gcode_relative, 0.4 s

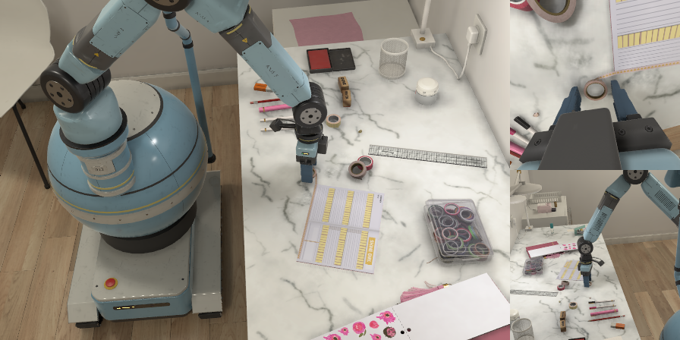R 330 580 17, 0 0 -100, 96 -28 0, 54. Camera 1386 479 1146, -69 -3 -73, 4 100 -8

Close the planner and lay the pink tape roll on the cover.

G91 G1 X-0.7 Y-0.4 Z-2.4
